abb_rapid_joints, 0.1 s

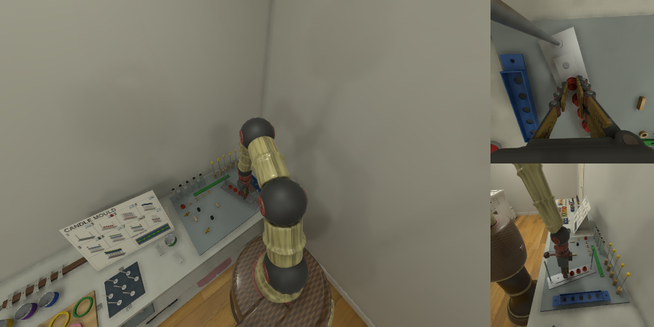R joints 23 30 43 89 0 18 -24, 498 -202 58, 0 0 -100, -1 100 0, 19. Torso joints 426. Base. Camera 41 142 1054, 52 -39 -76, -60 -80 0
MoveAbsJ [23.4,29.8,42.9,89.4,-0.4,17.7,-23.7], vmax, fine, tool0;
g_MoveTo 18.6;
Set_torso [425.6];
Set_base [0.0,0.0,0.0];

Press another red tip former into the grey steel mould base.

MoveAbsJ [23.4,29.8,42.8,89.3,-0.5,17.9,-23.7], vmax, fine, tool0;
g_MoveTo 33.6;
Set_base [-0.2,0.0,0.0];
